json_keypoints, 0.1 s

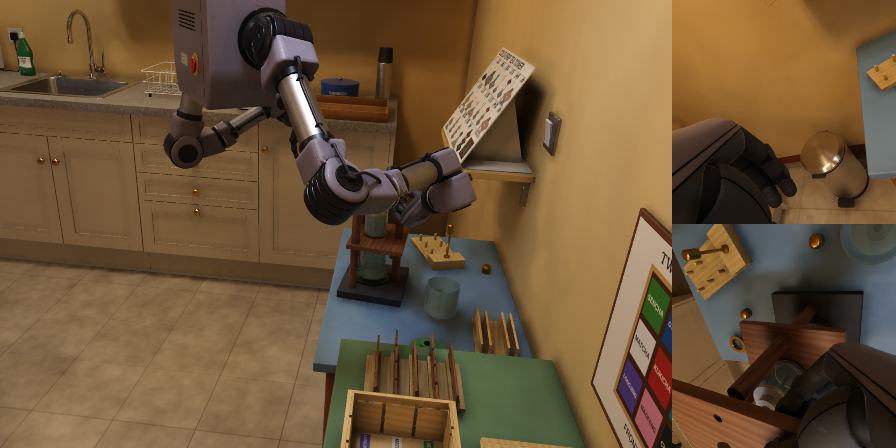R 344 -245 296, -10 99 10, 10 11 -99, 5, tips 16 37 124, 21 58 125, 5 56 124, -12 43 55, -28 40 51. L 346 284 251, 2 5 -100, -100 2 -2, 31, tips 15 -24 125, 23 -70 125, 5 -69 125, -11 -40 66, -27 -37 59. Base. Camera -450 -1307 792, 46 79 -40, 87 -49 5
{"right": {"points": [356.1, -363.9, 283.9, 342.8, -246.6, 308.9, 345.3, -243.7, 283.8], "thumb": [15.6, 36.7, 124.2], "index": [21.4, 57.8, 124.8], "middle": [5.0, 56.3, 124.4], "ring": [-11.8, 42.9, 55.4], "little": [-27.8, 40.5, 51.2]}, "left": {"points": [343.3, 278.3, 370.5, 321.0, 285.0, 250.1, 371.5, 283.9, 251.3], "thumb": [15.0, -23.9, 124.7], "index": [22.5, -69.7, 125.4], "middle": [5.0, -69.3, 124.8], "ring": [-11.3, -40.0, 65.8], "little": [-27.0, -37.4, 59.1]}, "base": [0.0, 0.0, 0.000]}

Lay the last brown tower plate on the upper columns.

{"right": {"points": [356.0, -364.0, 281.9, 343.0, -246.4, 304.6, 345.0, -244.1, 284.8], "thumb": [20.6, 76.7, 101.3], "index": [19.4, 36.1, 114.3], "middle": [5.0, 39.8, 115.8], "ring": [-11.7, 43.0, 55.4], "little": [-27.6, 40.6, 51.2]}, "left": {"points": [343.4, 278.2, 370.5, 320.9, 284.8, 250.1, 371.7, 283.8, 251.3], "thumb": [15.0, -23.8, 124.7], "index": [22.6, -68.8, 125.4], "ring": [-11.6, -40.6, 65.4], "little": [-27.4, -37.2, 58.4]}, "base": [0.0, 0.1, 0.000]}
